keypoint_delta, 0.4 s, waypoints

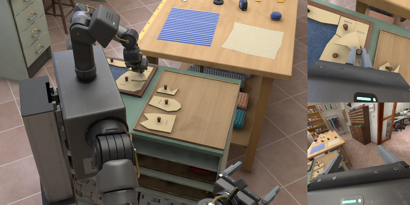R 275 839 672, 70 14 70, 71 -1 -71, 110. L -71 1199 1683, 17 82 55, 96 -1 -27, 17. Base. Camera 2087, 0 65 76, 100 0 0

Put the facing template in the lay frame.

R500500500 L455500576398501514431500481 B500500500
